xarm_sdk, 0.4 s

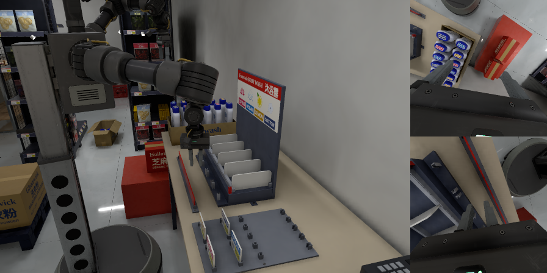R 390 -335 108, 2 3 -100, -88 47 -1, 24. L 494 343 449, 0 0 -100, 0 100 0, 110. Base. Camera 25 -1207 607, 39 84 -38, 90 -43 -1
right.set_servo_cartesian([390.2, -334.8, 108.2, -179.5, 2.1, -118.0])
right.set_gripper_position(187)
left.set_servo_cartesian([494.0, 342.8, 449.3, 180.0, 0.0, 180.0])
left.set_gripper_position(850)
base.move(0.0, 0.0, 0.0)

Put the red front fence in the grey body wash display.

right.set_servo_cartesian([366.5, -293.1, 87.9, -180.0, 0.2, -103.7])
left.set_servo_cartesian([493.9, 342.8, 449.2, 180.0, 0.0, 180.0])
